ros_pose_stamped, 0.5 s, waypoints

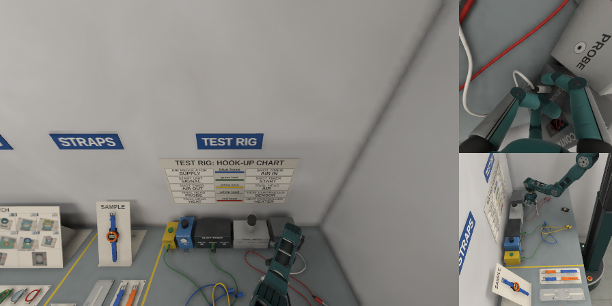R 496 -250 835, 46 -4 -89, 88 -8 46, 34, tips 0 30 106, 18 10 150, -22 13 150. Base. Head 0 33. Camera 119 0 1668, 84 0 -55, 0 -100 0
pose: {position: {x: 0.4964, y: -0.2505, z: 0.8351}, orientation: {x: 0.718, y: 0.655, z: 0.162, w: 0.172}}
gripper: {position: 0.0342}
thumb: {thumb_x: 0.0000, thumb_y: 0.0298, thumb_z: 0.1063}
index: {index_x: 0.0178, index_y: 0.0103, index_z: 0.1497}
middle: {middle_x: -0.0224, middle_y: 0.0129, middle_z: 0.1497}
base: {forward: 0.0000, left: 0.0000, turn_left: 0.000}
head: {pan: -0.001, tilt: 0.579}

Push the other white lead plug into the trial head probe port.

pose: {position: {x: 0.4584, y: -0.2419, z: 0.8704}, orientation: {x: 0.663, y: 0.655, z: 0.255, w: 0.256}}
gripper: {position: 0.0348}
thumb: {thumb_x: 0.0000, thumb_y: 0.0298, thumb_z: 0.1058}
index: {index_x: 0.0200, index_y: 0.0115, index_z: 0.1525}
middle: {middle_x: -0.0205, middle_y: 0.0114, middle_z: 0.1522}
